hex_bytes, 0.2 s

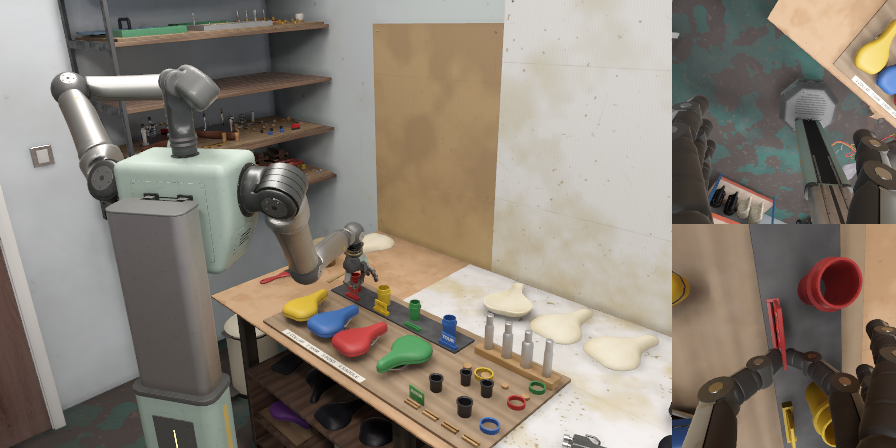R 25 978 1882, 1 97 23, 78 -15 61, 0, tips 0 -8 144, 23 80 145, 0 6 146, -23 78 145. L -517 522 1824, 0 100 0, 96 0 -29, 126, tips 0 76 145, 23 -74 147, 0 -74 147, -23 -74 147. Base. Camera 1059, -2 36 93, 100 5 0

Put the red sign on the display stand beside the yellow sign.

7EA7F783B800800800FFF800800800800800800800800800800800800800800800800800800000800800800800800800800800800800800800800800800
